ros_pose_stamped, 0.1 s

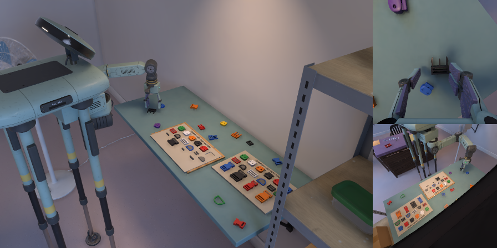R 642 121 50, 0 0 -100, -51 86 0, 64. Base. Camera -369 -1257 1042, 57 61 -55, 73 -68 0
pose: {position: {x: 0.6417, y: 0.1207, z: 0.0504}, orientation: {x: 0.264, y: -0.965, z: 0.001, w: 0.002}}
gripper: {position: 0.0644}
base: {forward: 0.0000, left: 0.0000, turn_left: 0.000}

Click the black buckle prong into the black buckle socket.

pose: {position: {x: 0.6500, y: 0.1413, z: 0.0430}, orientation: {x: 0.286, y: -0.958, z: -0.002, w: -0.001}}
base: {forward: -0.0001, left: -0.0001, turn_left: 0.000}
